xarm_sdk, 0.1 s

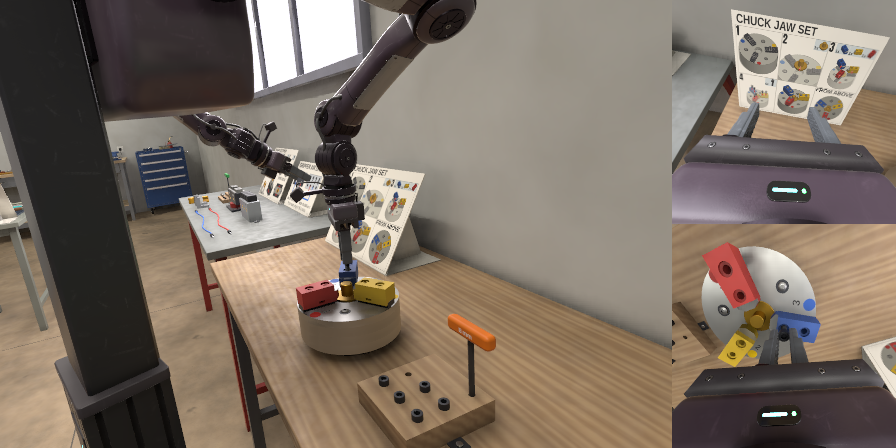R 358 1 937, 0 0 -100, 55 83 0, 15. L 540 374 1060, 81 -15 -57, -18 -98 0, 70. Base. Camera -198 -628 1232, 63 73 -26, 74 -67 -10
right.set_servo_cartesian([358.2, 0.6, 936.7, -179.8, 0.0, 146.6])
right.set_gripper_position(113)
left.set_servo_cartesian([540.0, 374.0, 1059.9, -180.0, -55.2, -10.2])
left.set_gripper_position(540)
base.move(0.0, 0.0, 0.0)

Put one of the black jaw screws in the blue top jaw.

right.set_servo_cartesian([358.5, 0.9, 923.0, -180.0, 0.1, 146.6])
right.set_gripper_position(3)
left.set_servo_cartesian([539.9, 373.7, 1060.1, -179.9, -55.2, -10.3])
base.move(0.1, 0.0, 0.0)
